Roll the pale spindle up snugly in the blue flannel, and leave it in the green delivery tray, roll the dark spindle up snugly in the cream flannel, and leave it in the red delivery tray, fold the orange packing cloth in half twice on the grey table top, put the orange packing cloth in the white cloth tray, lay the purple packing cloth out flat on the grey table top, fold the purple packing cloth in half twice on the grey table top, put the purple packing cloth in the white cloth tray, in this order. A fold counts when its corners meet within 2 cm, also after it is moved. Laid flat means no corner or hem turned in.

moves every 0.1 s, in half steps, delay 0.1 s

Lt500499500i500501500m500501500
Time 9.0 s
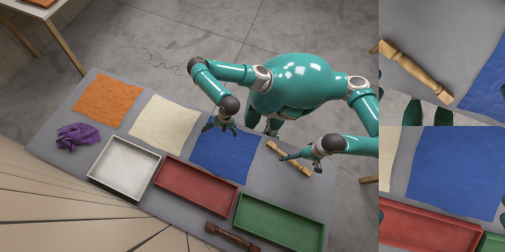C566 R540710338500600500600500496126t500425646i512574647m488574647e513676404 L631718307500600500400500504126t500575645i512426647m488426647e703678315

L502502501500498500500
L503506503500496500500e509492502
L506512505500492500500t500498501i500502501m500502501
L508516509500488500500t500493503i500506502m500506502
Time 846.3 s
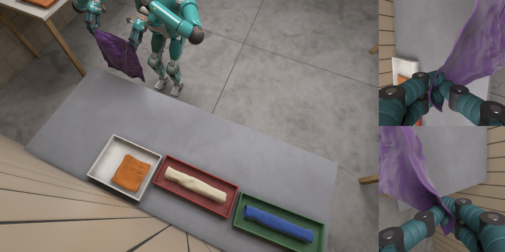C566 R362708497478571433469430436000t500494646i512504647m488504648e325715562 L427706465462572442531569565000t500505646i512495648m488496647e513693475

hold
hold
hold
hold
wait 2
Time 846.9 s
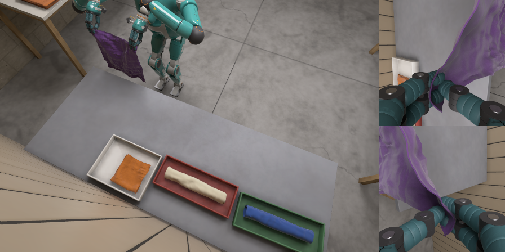C566 R362708497478571433469430436000t500494646i512504647m488504648e325715562 L427706465462572442531569565000t500505646i512495648m488496647e513693475

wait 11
R500508500e495500506 L500508500
R500516500499500502500e490498515 L500516500499500502500
R498526496e484498526 L498528499497500500500
R498530493497500500500e483494530 L498532496496500502500
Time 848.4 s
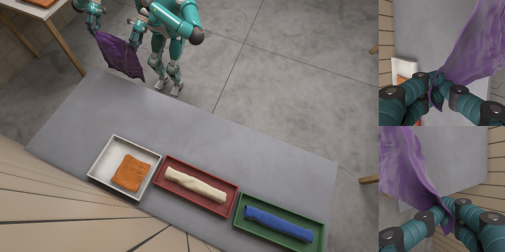C566 R362710497478571433469429436000t500494646i512504647m488504648e325715563 L427708465462571441530570565000t500505646i512495648m488496647e514694475

R495530491497500500500e484496526 L497530495496500502500
R493522487497498503500e488494518 L496520489
R491508480499498502500e490482512 L491508482
R489498473e494474508 L487500474
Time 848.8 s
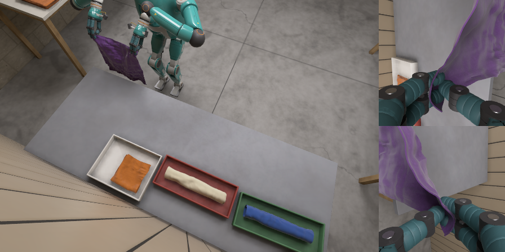C566 R361715494477569432471428437000t500494646i512504647m488504648e321713569 L426713463461570439530572563000t500505646i512495648m488496647e515698475

R485496467501500498500e498480499 L485498467
R482496462 L482496462
R481498459 L480498458501500498500
R481494456500500500500 L478496457
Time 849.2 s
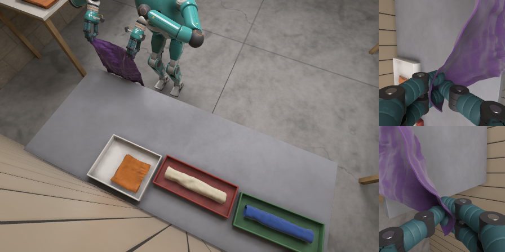C566 R357715487478570432470429436000t500494646i512504647m488504648e321710569 L423713455462570440530571563000t500505646i512495648m488496647e513698474

R483496458 L479498460
R483500461501500498500 L480498461
R482500462 L482500462500500500500
R483500463 L482500465
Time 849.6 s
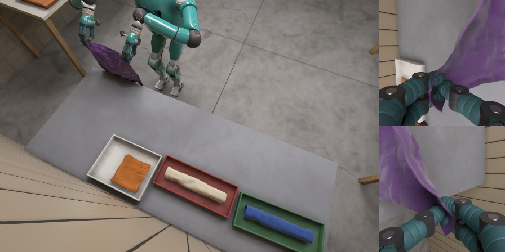C566 R353714478478571433469430436000t500494646i512504647m488504648e323709565 L418712446462570440530571564000t500505646i512495648m488496647e510699474

R483500463 L483502463
R482502465 L483502463
R483502463 L482502465
R483502463 L482502465
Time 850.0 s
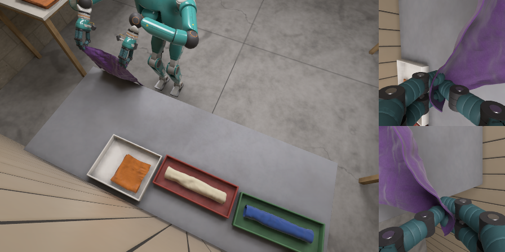C566 R350715470478571433470430436000t500494646i512504647m488504648e324709562 L415713438462571440531571564000t500505646i512495648m488496647e506699474

R485502465 L482502465e484494500
R485502465e513504484 L482502465
R485504465e514508483 L482504465
R484510466 L484510466
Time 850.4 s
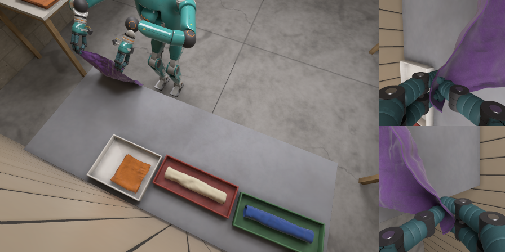C566 R346715462478571433470429436000t500494646i512504647m488504648e327709559 L411713431462570440530571564000t500505646i512495648m488496647e503699473

R484508466499500502500 L484508466
R484512466 L484512466499500502500
R485516465497500500500 L485516467
R485518465 L485518465499500502500
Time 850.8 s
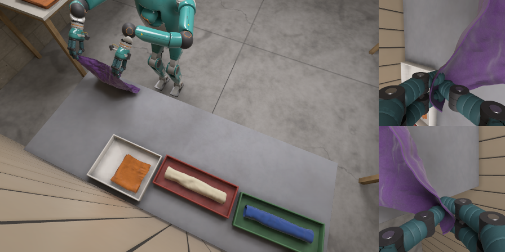C566 R342718455478570432470429436000t500494646i512504647m488504648e330710555 L407716423462570440530571564000t500505646i512495648m488496647e498700473

R485520467 L485520467
R487520469 L484522469
R485520470499500502500 L485522470497500500500
R485520470 L485522470
